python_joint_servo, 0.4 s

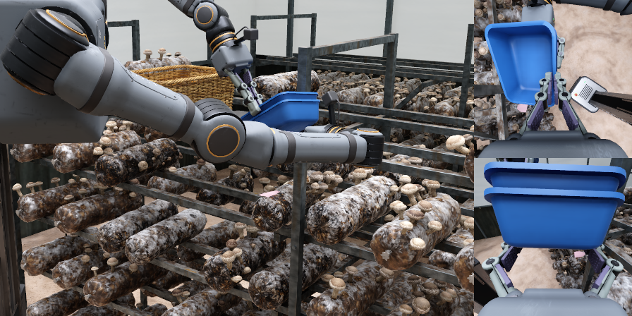R joints 55 -19 28 76 -105 89, 505 171 1246, -52 85 -4, 85 52 -10, 101. L joints -5 131 136 134 -22 -28, 442 179 1302, 39 -47 -80, -81 -59 -4, 2. Torso joints 932. Camera 227 -1112 1539, 13 96 -26, 99 -13 1
right.servo_j([0.959, -0.327, 0.488, 1.320, -1.827, 1.556])
right.gripper.move(0.101)
left.servo_j([-0.093, 2.281, 2.370, 2.338, -0.384, -0.497])
left.gripper.move(0.002)
torso.move(0.932)

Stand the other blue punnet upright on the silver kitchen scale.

right.servo_j([0.954, -0.328, 0.497, 1.318, -1.823, 1.561])
right.gripper.move(0.099)
left.servo_j([-0.073, 2.227, 2.371, 2.262, -0.429, -0.441])
left.gripper.move(0.000)
